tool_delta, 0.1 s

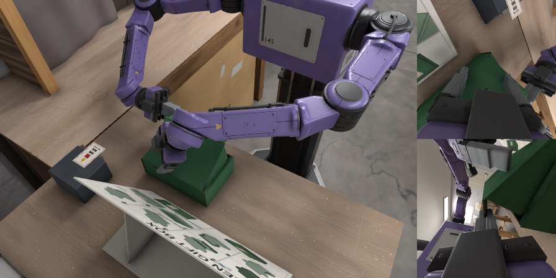R -119 614 643, 83 0 -56, -24 90 -36, 5. L -167 630 514, -46 82 35, -10 -44 89, 80. Camera 737, -5 75 66, 100 6 0

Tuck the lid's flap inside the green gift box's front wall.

R503511500499499474495 L499499502499499499501
